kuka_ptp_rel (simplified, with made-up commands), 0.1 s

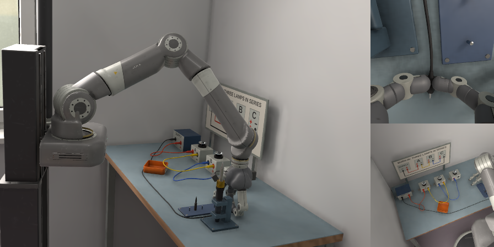R joints -22 57 -39 97 36 53 -155, 625 -65 807, 0 2 -100, -15 99 2, 1, tips 0 -15 158, 30 116 164, 0 10 160, -30 116 163. Torso joints 774. Camera 204 -1486 1487, 15 96 -24, 99 -14 7

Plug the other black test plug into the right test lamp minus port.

GRIP(0.0)
SET_index({index_x 0.0, index_y -2.6, index_z 1.4})
SET_ring({ring_x 0.0, ring_y -2.2, ring_z 1.2})
